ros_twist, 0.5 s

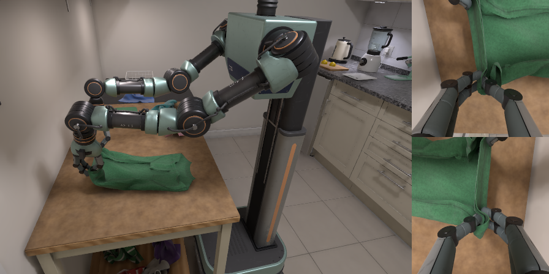R 659 -63 94, 8 24 -97, 99 11 11, 0, tips 0 -5 145, 12 10 148, -12 12 145. L 666 83 94, 10 -22 -97, -97 21 -15, 0, tips 0 5 146, 12 -4 147, -12 -6 148. Base. Camera 467 817 632, -24 -83 -50, -97 24 5

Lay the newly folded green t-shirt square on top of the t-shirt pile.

right_twist: {linear: {x: 0.017, y: -0.002, z: -0.020}, angular: {x: 0.00, y: -0.04, z: -0.02}}
right_gripper: {position: 0.000}
right_thumb: {thumb_x: 0.000, thumb_y: 0.000, thumb_z: 0.000}
right_index: {index_x: 0.000, index_y: 0.000, index_z: 0.000}
right_middle: {middle_x: 0.000, middle_y: 0.000, middle_z: 0.000}
left_twist: {linear: {x: 0.019, y: 0.000, z: -0.022}, angular: {x: 0.00, y: -0.04, z: 0.00}}
left_gripper: {position: 0.000}
left_thumb: {thumb_x: 0.000, thumb_y: 0.000, thumb_z: 0.000}
left_index: {index_x: 0.000, index_y: 0.000, index_z: 0.000}
left_middle: {middle_x: 0.000, middle_y: 0.000, middle_z: 0.000}
cmd_vel: {linear: {x: 0.000, y: 0.000}, angular: {z: 0.000}}
